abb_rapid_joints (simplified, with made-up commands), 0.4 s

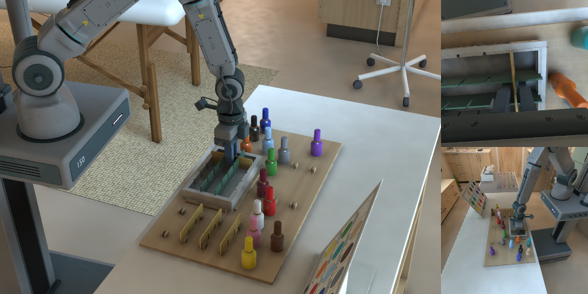R joints -31 47 -6 115 13 18 20, 461 194 48, 0 0 -100, 10 100 0, 14. Torso joints 533. Base. Camera 897 -1148 1043, -27 78 -56, 95 31 -3
MoveAbsJ [-30.6,47.4,-5.7,115.4,13.0,17.9,19.9], v10, fine, tool0;
g_MoveTo 14.3;
Set_torso [532.9];
Set_base [0.0,0.0,0.0];

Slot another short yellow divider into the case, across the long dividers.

MoveAbsJ [-31.1,46.2,-6.2,115.8,12.9,18.8,20.2], v20, fine, tool0;
Set_base [0.3,0.0,0.0];
